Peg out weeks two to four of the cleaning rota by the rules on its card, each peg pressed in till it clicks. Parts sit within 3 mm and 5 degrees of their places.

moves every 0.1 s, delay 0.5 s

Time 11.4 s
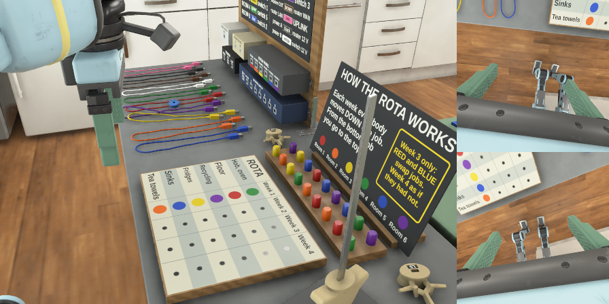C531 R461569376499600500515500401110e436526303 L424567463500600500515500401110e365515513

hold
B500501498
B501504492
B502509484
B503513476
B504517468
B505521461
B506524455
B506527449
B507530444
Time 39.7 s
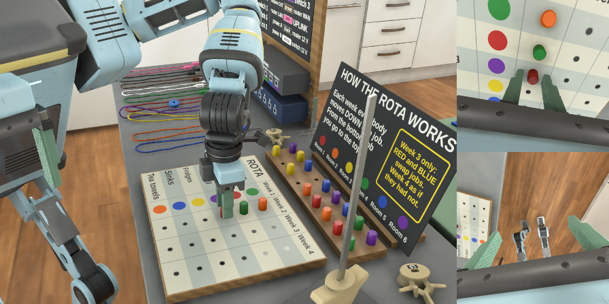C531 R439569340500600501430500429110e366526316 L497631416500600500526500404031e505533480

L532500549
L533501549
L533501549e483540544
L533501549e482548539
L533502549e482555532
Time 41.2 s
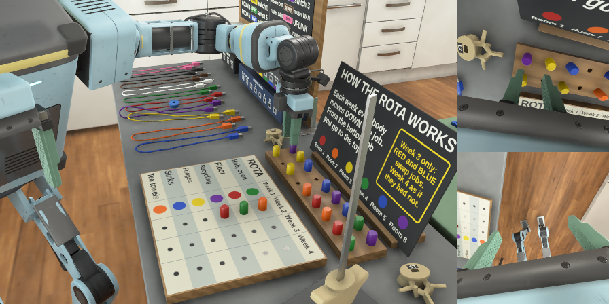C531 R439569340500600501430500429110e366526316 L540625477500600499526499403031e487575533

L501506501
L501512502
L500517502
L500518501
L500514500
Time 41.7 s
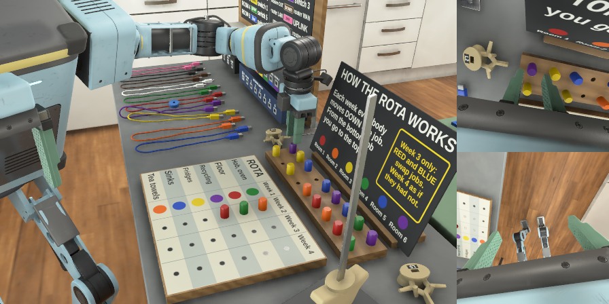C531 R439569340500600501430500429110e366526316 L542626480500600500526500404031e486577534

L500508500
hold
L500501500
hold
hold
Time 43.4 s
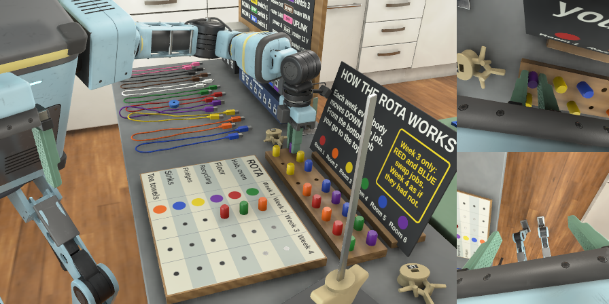C531 R439569340500600501430500429110e366526316 L542634480500600500526500404017e486577534

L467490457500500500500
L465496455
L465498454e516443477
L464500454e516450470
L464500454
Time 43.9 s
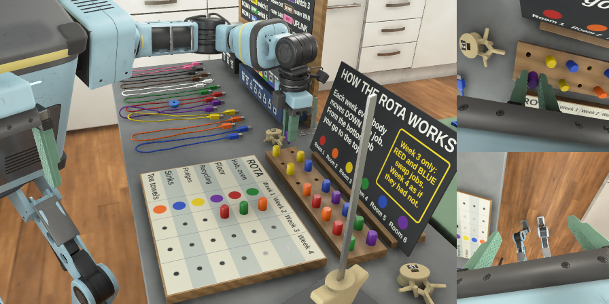C531 R439569340500600501430500429110e366526316 L537622474500600500526500404017e488574533

L465499453499499500500
L465500453
L465501453
L465501454
L468503458
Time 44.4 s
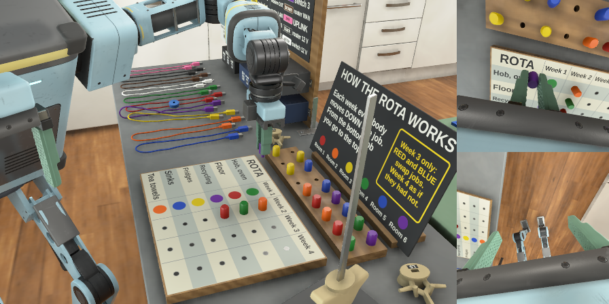C531 R439569340500600501430500429110e366526316 L518619451500600501526501404017e495548522

L474505465
L480506473
L486507481e505506480
L492506488e507512493
L497505495e505510498
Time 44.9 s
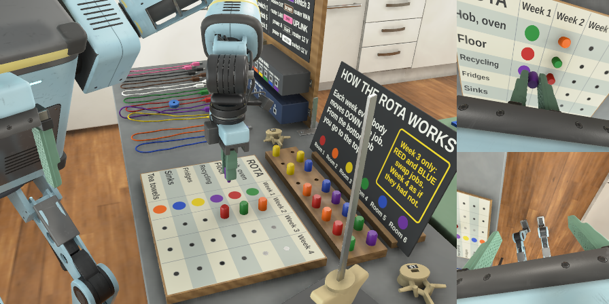C531 R439569340500600501430500429110e366526316 L498619427500600501527501404017e501529495

L500502498499500500500
hold
L500500500
hold
L500502500
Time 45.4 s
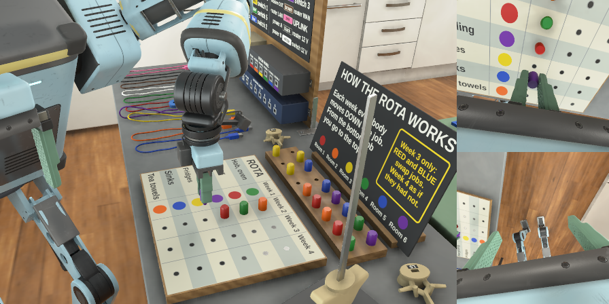C531 R439569340500600501430500429110e366526316 L487623414500600501527501404017e504529479

L500510500
L500518500
L500519500e505511495
L500516500e505513497
L500514500e505514498
L500514500e505513500
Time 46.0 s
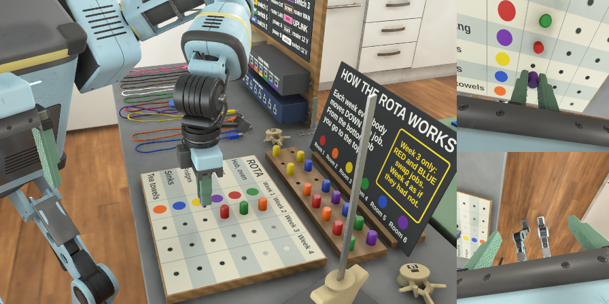C531 R439569340500600501430500429110e366526316 L487623413500600500527500404017e504530479

L500513500e503510496
L500514501e502508495
L500515501e502508495
hold
L500505501
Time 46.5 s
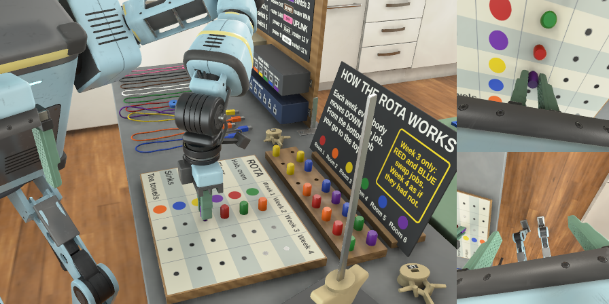C531 R439569340500600501430500429110e366526316 L487632413500600500527500404017e506536476

L500500501
L500499500
hold
hold
hold
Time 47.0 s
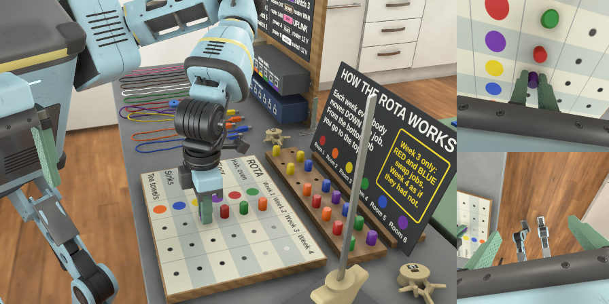C531 R438569340500600501430500429110e366526316 L487635413500600499527499404017e507538476

L500499500500500500514
hold
hold
hold
L500499500
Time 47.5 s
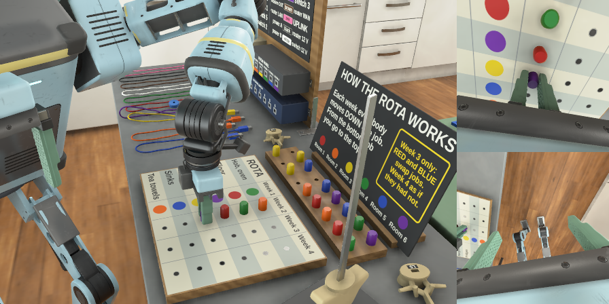C531 R439569340500600501430500429110e366526316 L487635413500600500527500404017e507538476

L500494500
L500489501
L502483505
L506479510
L514481521
L521486533
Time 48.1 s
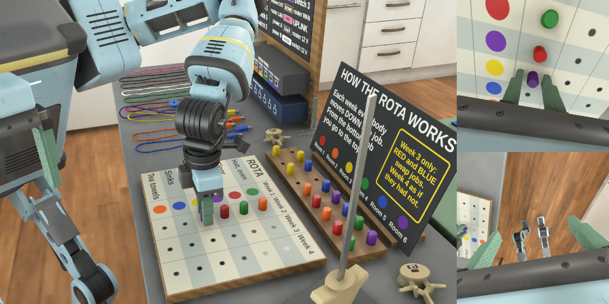C531 R439569340500600501430500429110e366526316 L487634413500600500527500404031e507538476

L527493542
L530498547e489524558
L531500549e485531559
L531500549e481534553
L532501549501500500500e478541550
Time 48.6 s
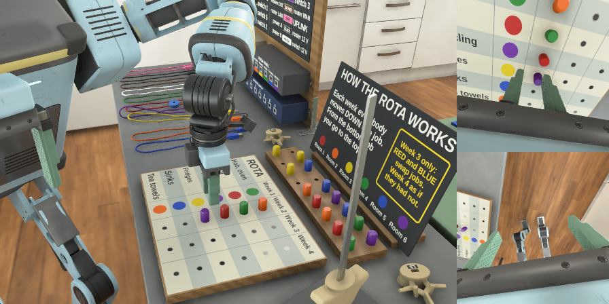C531 R439569340500600501430501429110e366526316 L492625420500600499527499404031e505535486

L532501548
L532501549
L531502549
L528503543
L525503537
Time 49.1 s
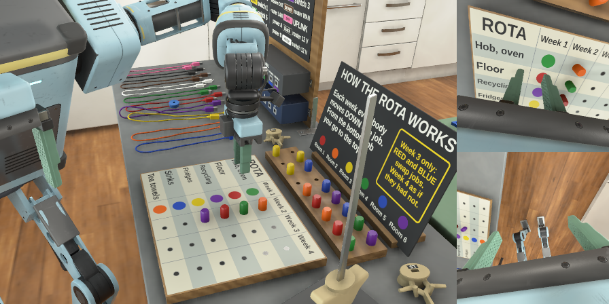C531 R439569340500600501430500429110e366526316 L509623445500600499527499404031e499548517

L519503529
L514504522
L509504513
L505504506
L502502502
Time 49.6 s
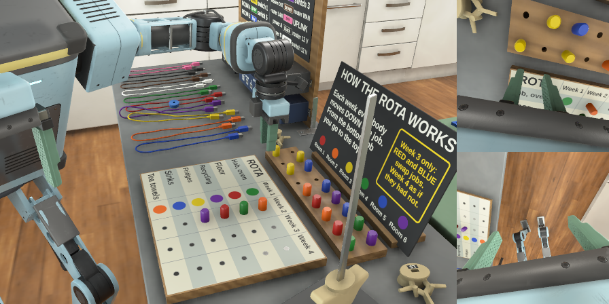C531 R439569340500600501430500429110e366526316 L525624469499600499527499404031e486573535

hold
hold
L500505500
L500511500
L499516500
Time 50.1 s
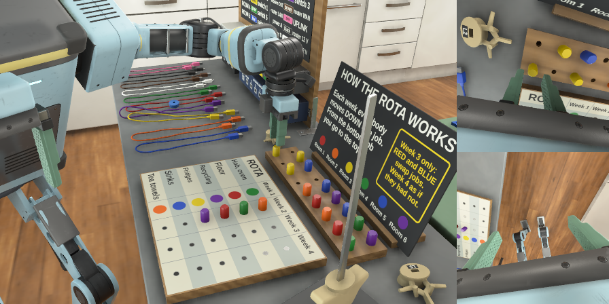C531 R439569340500600501430500429110e366526316 L531626477500600500527500404031e482579537

L499518500
L500515500
L500509500
hold
L500501500
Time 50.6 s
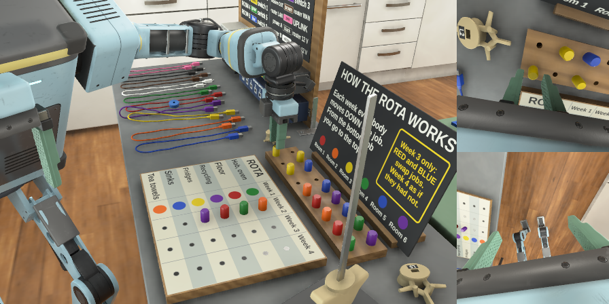C531 R439569340500600501430500429110e366526316 L531629477500600500527500404031e482579537

hold
hold
L500500500500500500470
hold
hold
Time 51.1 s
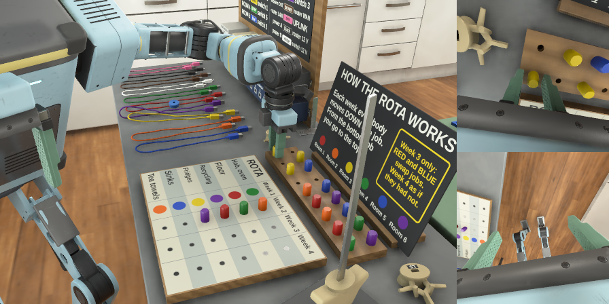C531 R439569340500600501430500429110e366526316 L531635477500600500527500404031e482580537

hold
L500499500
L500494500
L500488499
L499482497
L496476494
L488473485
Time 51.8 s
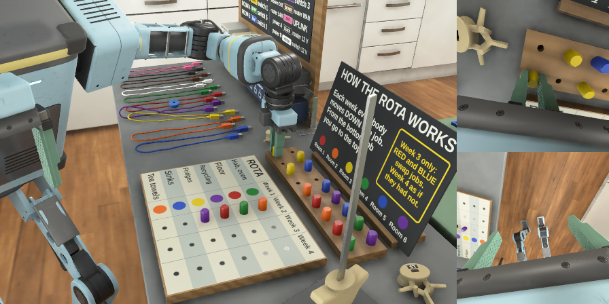C531 R439569340500600501430500429110e366526316 L531635477500600500527500404017e482580537

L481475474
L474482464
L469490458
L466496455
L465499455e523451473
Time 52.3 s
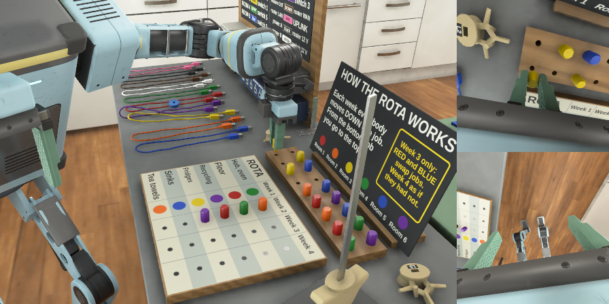C531 R439569340500600501430500429110e366526316 L530627476500600500527500404018e482579537

L465500454e523451464
L465500454
L466499454
L465500454
L465501453
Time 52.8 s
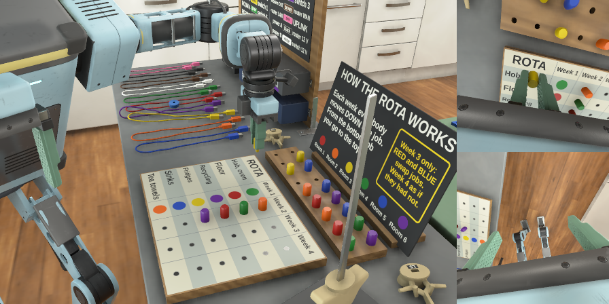C531 R439569340500600501430500429110e366526316 L515619457500600501527500404017e491563530

L466501454e510478440
L469503458e507486445
L474505465e503491452
L480507473e502496463
L486507481e503505475
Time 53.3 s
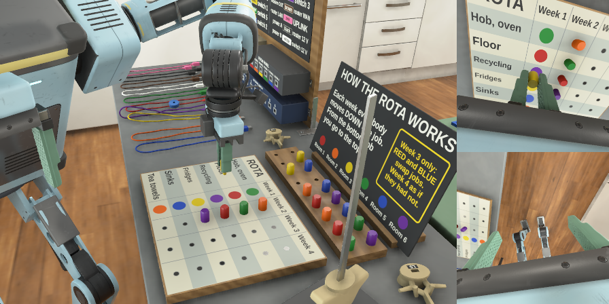C531 R439569340500600501430500429110e366526316 L496619433500600501527501404017e501538505

L493506489e504510488
L497505495e504510496
Le502506499
hold
L500500500
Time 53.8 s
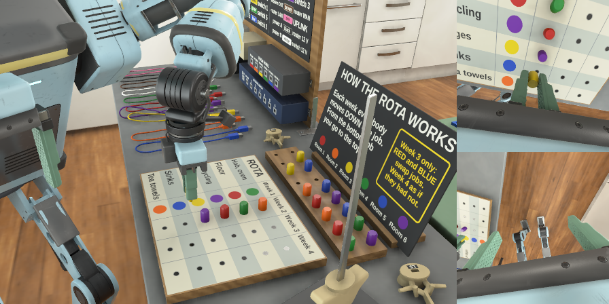C531 R439569340500600501430500429110e366526316 L480621414500600501527501404017e504530477

hold
L500502500
L500510500
L500518500
L500519500e504512495
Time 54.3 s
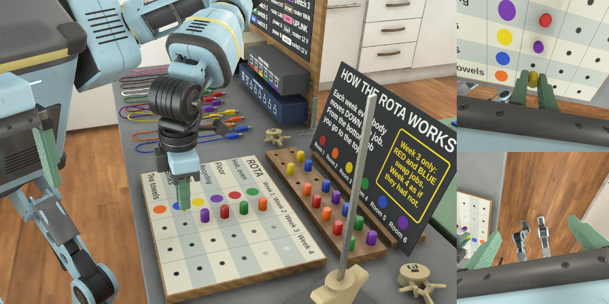C531 R439569340500600501430500429110e366526316 L477623410499600500527500404017e505533474

L500516500e504514496
L500514500e504516497
L500513500e504514499
L500514500e503511498
L500515500e502508496
L500515500500500500500e502508496
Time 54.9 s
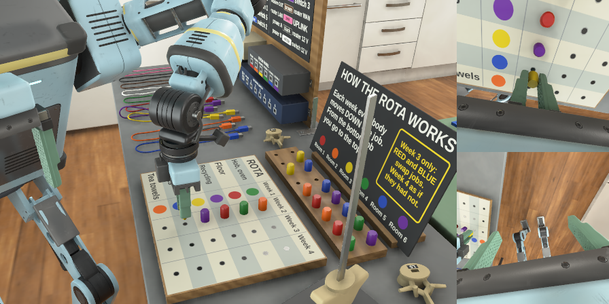C531 R439569340500600501430500429110e366526316 L477629410499600500527500404017e506537472

hold
L500506500
L500500500
L500499500
hold
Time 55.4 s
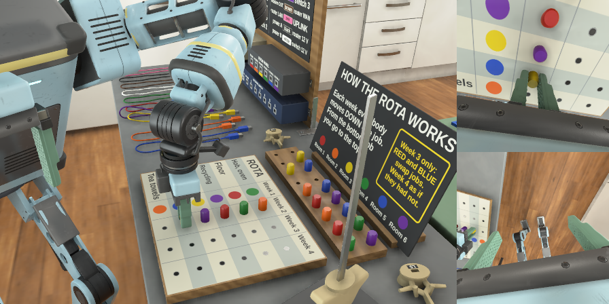C531 R438569340500600501430500429110e366526316 L477635410500600500527500404017e508542471

hold
hold
L500499500500500500514
hold
hold
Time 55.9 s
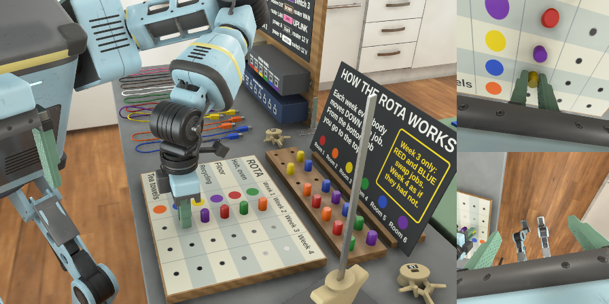C531 R439569340500600501430500429110e366526316 L477635410500600500527500404017e508542471

hold
L500499500
L500494500
L501488501
L505482504
L512478509
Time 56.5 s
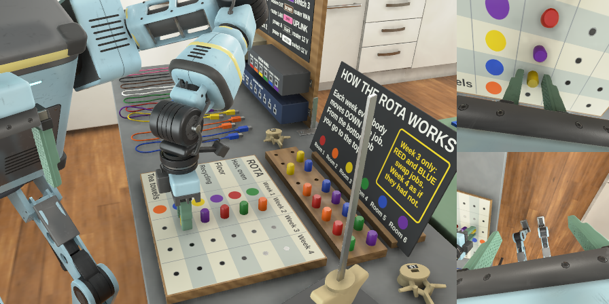C531 R439569340500600501430500429110e366526316 L477634410500600500527500404031e508542471

L524481517
L535487526
L545494533e496514552
L550498536
L551501537
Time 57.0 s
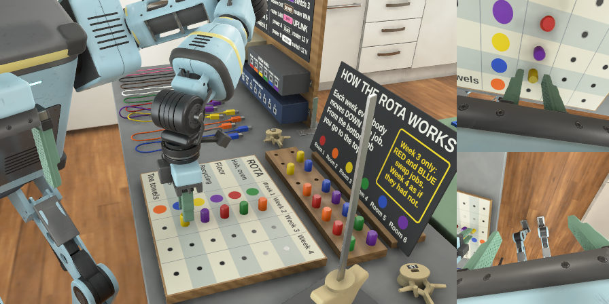C531 R439569340500600501430500429110e366526316 L479628412500600500527500404031e507539474

L551501537
L552500538
L551500538
L551501538e492515520
L550501536e494512514
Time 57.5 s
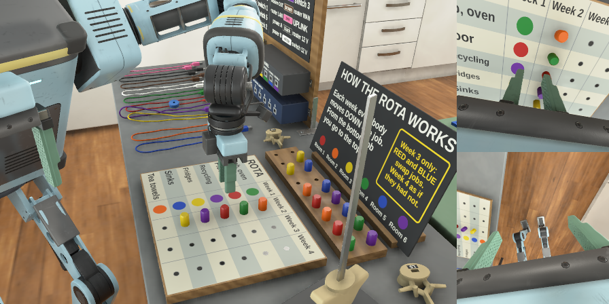C531 R439569340500600501430500429110e366526316 L501623427500600499527499404031e505543498

L546502533e497507507
L539503528e499505503
L531504521
L522504515
L513504509
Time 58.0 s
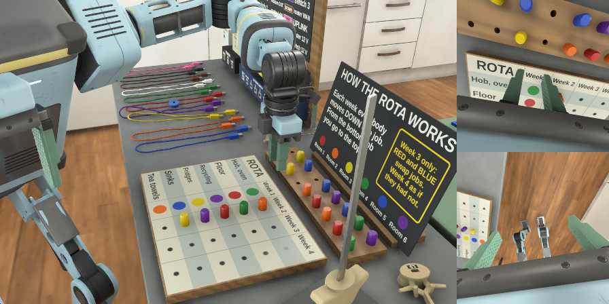C531 R439569340500600501430500429110e366526316 L530623446499600499527499404031e500551515

L506504504501500500500
L502502501
hold
hold
L500506499
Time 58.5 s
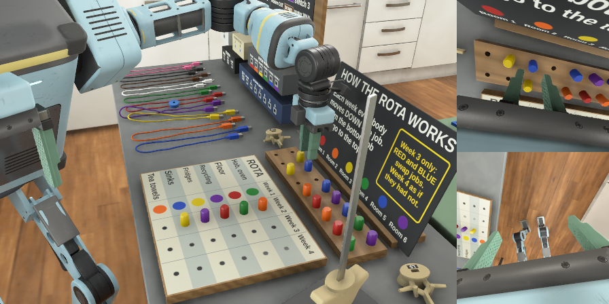C531 R439569340500600501430500429110e366526316 L547625458500600499527499404031e499554517

L499513499
L499517499
L500518500
L500514500
L500509500
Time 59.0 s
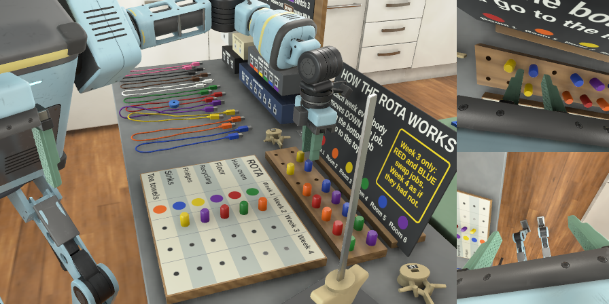C531 R439569340500600501430500429110e366526316 L548626459500600500527500404031e500554517

L500504500
hold
hold
L500500500500500500470
hold
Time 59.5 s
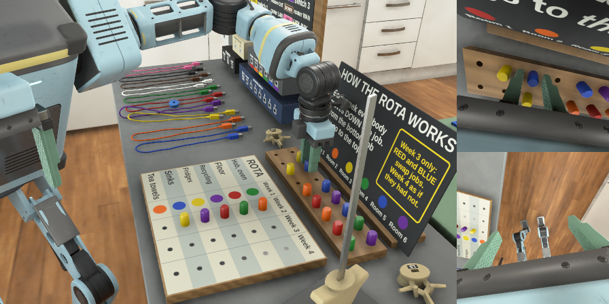C531 R439569340500600501430500429110e366526316 L548634459500600500527500404031e501554515

hold
hold
L500499500
L500494500
L499488499
L497480497
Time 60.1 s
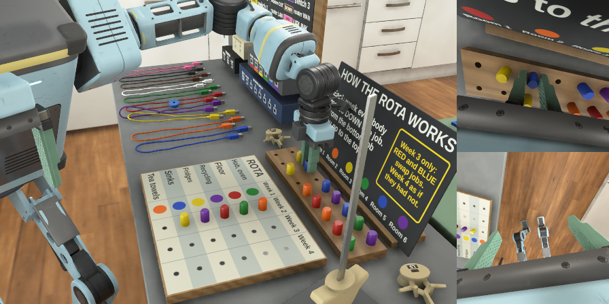C531 R439569340500600501430500429110e366526316 L548635459500600500527500404018e501555515

L492474495
L481472487
L469475479
L459484472
L451492467e502496496
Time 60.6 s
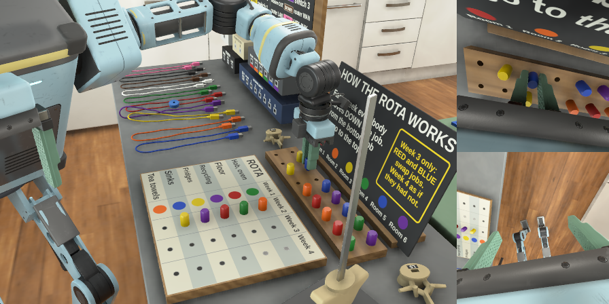C531 R439569340500600501430500429110e366526316 L548632458500600500527500404017e501554515

L448497465
L448500465
L448500464
L448500465
L448500465
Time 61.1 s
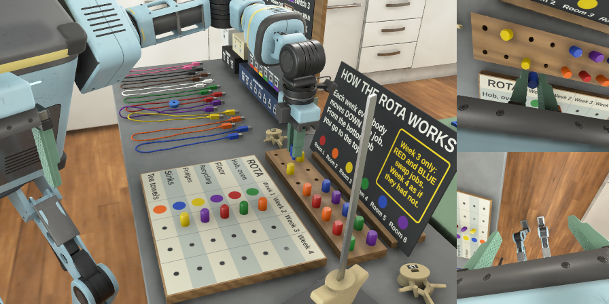C531 R439569340500600501430500429110e366526316 L535620450500600500527500404017e499551518

L447500464499500500500e510483459
L447500464e509485453
L449501465
L454503468
L461505473
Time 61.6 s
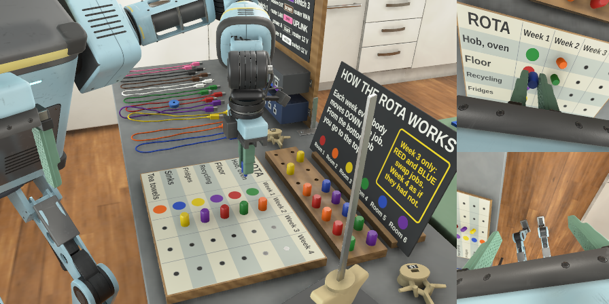C531 R439569340500600501430500429110e366526316 L506619432500600501527501404017e503544507

L470507480
L478507486e501507474
L488507492e504514488
L495506496e504513495
hold
